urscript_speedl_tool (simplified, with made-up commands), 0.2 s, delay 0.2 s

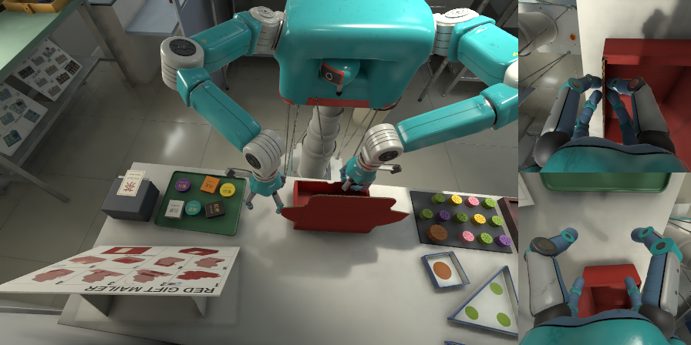R -5 629 311, 0 100 1, 79 0 61, 94, tips 0 -52 123, 52 0 123, 0 55 123, -56 0 123. L 252 674 368, -8 100 5, 66 9 -75, 13, tips 0 13 123, 13 0 123, 0 -14 122, -13 0 122. Base. Camera 732, -3 85 52, 100 4 0

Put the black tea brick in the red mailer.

right: speedl(in_tool([0.126, -0.226, 0.058, 0.02, 0.02, 0.27]), a=5)
right: rq_move(68)
right: set_thumb([0.000, 0.000, 0.000])
right: set_index([0.000, 0.000, 0.000])
right: set_middle([0.000, 0.000, 0.000])
right: set_ring([0.000, 0.000, 0.000])
left: speedl(in_tool([-0.010, 0.085, -0.139, 0.28, -0.27, 0.02]), a=5)
left: rq_move(163)
left: set_thumb([0.000, -0.008, 0.000])
left: set_index([-0.006, 0.000, -0.001])
left: set_middle([0.000, 0.005, 0.000])
left: set_ring([0.000, 0.000, 0.000])
set_base([0.000, 0.000, 0.00])
